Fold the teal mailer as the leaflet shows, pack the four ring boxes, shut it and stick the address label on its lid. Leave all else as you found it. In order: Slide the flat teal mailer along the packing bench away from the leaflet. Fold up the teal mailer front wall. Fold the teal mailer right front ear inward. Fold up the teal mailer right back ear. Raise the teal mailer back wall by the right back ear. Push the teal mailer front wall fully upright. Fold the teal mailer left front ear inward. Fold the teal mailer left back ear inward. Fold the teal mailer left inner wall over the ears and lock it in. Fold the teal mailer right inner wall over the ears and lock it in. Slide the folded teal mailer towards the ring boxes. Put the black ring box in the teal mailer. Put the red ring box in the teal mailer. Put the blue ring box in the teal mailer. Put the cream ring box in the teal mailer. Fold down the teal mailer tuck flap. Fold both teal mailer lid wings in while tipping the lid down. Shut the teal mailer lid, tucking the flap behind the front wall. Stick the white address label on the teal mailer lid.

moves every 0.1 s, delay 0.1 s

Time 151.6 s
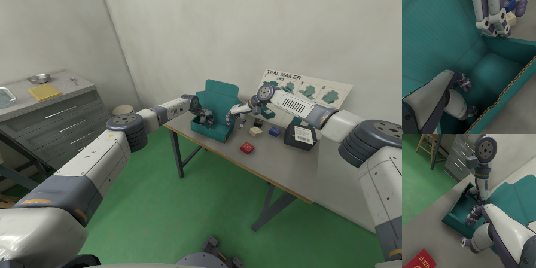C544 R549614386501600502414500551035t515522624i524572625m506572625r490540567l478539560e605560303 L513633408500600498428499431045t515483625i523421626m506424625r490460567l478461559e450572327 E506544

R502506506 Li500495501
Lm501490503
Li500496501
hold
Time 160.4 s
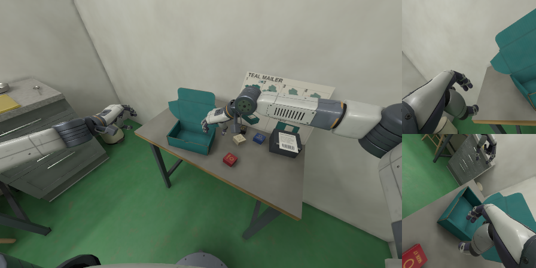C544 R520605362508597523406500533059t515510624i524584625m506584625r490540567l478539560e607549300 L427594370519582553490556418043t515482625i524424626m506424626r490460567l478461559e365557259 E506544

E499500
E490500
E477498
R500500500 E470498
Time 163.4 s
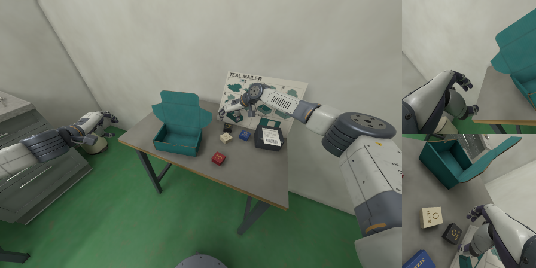C543 R544615401509595529404500527067t515505624i524588625m506588625r490540567l478539560e600561310 L411594360512582555499556417043t515482625i524424626m506424626r490460567l478461559e363557242 E500543

R500506499
hold
R500500500500501500500
hold
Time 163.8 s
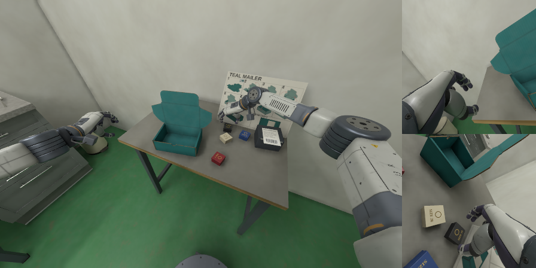C543 R544618401509595530404500527067t515505624i524588625m506588625r490540567l478539560e599563311 L411594360512582555499556417043t515482625i524424626m506424626r490460567l478461559e363557242 E500543

hold
R500500500
R499504500
R499512500
R500521501t501504500i499497500m500499500r500500499
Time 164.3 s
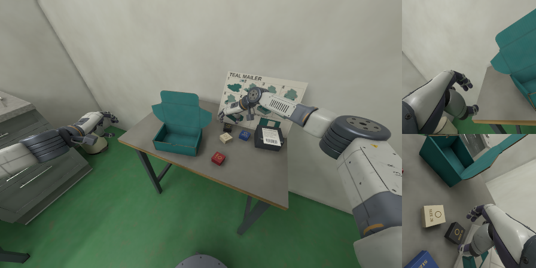C543 R544619401509595529404500528067t515505624i524588625m506588625r490540567l478539560e599563311 L411594360512582555499556417043t515482625i524424626m506424626r490460567l478461559e363557242 E500543

R500526501t501508500i499495500m500496500r500500498l501501498
R500526501t500503500i500498500m500499500r500500499l501500500
R500524500t500507500i500496500m500496500r500501499l500500499
R501518500t500498500i501500500m500499500r500500501l500500501
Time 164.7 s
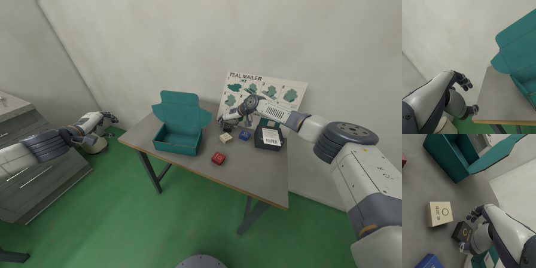C543 R544628402509595529404500528059t515511624i524584625m506586625r490540565l479539559e598568311 L411594360512582555499556417043t515482625i524424626m506424626r490460567l478461559e363557242 E500543

Re499502500
R500503500t500497500i500501500
hold
Rt500503500i499498500m500499500
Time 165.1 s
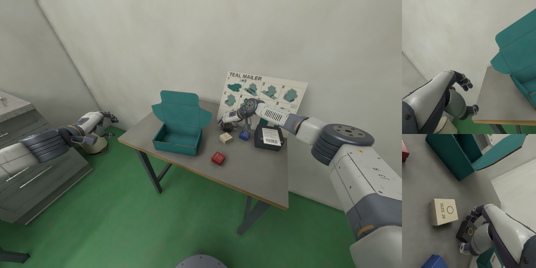C543 R544632402509595529404500528059t515510624i524584625m506584625r490540566l479539559e597570311 L411594360512582555499556417043t515482625i524424626m506424626r490460567l478461559e363557242 E500543

Rt500508500i500496500m500497500r500501498l500500499
Rt500503500i500498500m500499500r499500500l501500500
Rt500507500i500496500m500496500r500500499l500500499
Rt500501500i500499500m500499500r500500501l500500501
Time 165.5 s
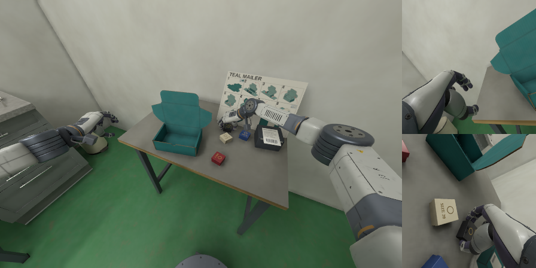C543 R544632402509595529404500528052t515514624i524581625m506582625r490540565l479539559e597570311 L411594360512582555499556417043t515482625i524424626m506424626r490460567l478461559e363557242 E500543

Rt500506500i500497500m500497500r500500499l500500499
Rt500510499i500494500m500495500r500500497l500500497
Rt501513498i499493500m500494499l501500497
Rr500500497
Rt501514498i499491499m500493499r500500497l501501498
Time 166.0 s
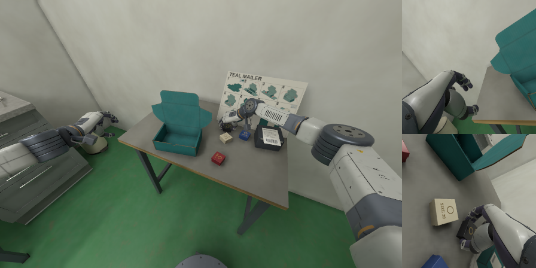C543 R545632402509595529404500528046t515518624i524579625m506579625r490540563l479539557e597570311 L411594360512582555499556417043t515482625i524424626m506424626r490460567l478461559e363557242 E500543

R500496500m500492499l501501498
R500490500r500500497l500500498
R500483500r500500497l500500498
R500477500
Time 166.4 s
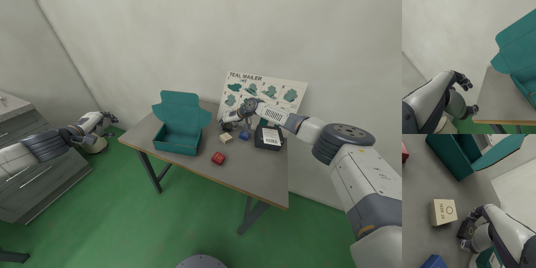C543 R545630402509595529404501528045t515518625i524578625m506578625r490540560l479540554e597569311 L411594360512582555499556417043t515482625i524424626m506424626r490460567l478461559e363557242 E500543

R500476500
R500479500t501515497m500494498r500501498l500501498
R500487500
R499494500
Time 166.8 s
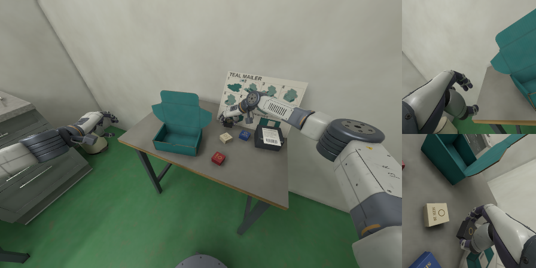C543 R545622402509595530404500528045t515518625i524577625m506578625r490540558l479540552e599565311 L411594360512582555499556417043t515482625i524424626m506424626r490460567l478461559e363557242 E500543

Rr499502499l500501499
hold
hold
R500488500
